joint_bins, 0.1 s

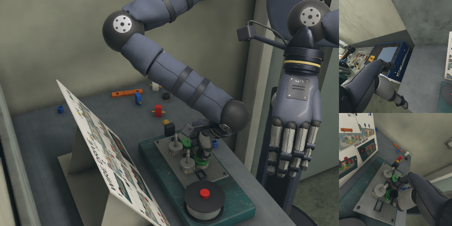R joints 62 44 -107 113 78 -94 -141, 282 -245 976, 1 0 -100, -81 -59 0, 20, tips 15 30 124, 24 64 125, 7 65 125, -10 40 61, -21 40 55. L joints 94 7 -94 101 -123 89 -85, 504 -77 1238, 0 0 -100, -100 0 0, 96, tips 15 12 123, 21 -106 124, 4 -106 125, -13 -107 122, -28 -104 102. Torso joints 931. Camera 1074 -126 1739, -76 -20 -62, -26 97 0

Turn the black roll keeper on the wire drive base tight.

123 136 137 123 141 139 148 13 128 128 128 128 128 128 128 128 128 128 128 126 128 128 127 128 128 128 128 128 128 128 255 128 128 128 128 128 128 128 128 128 128 128 128 128 128 128 128
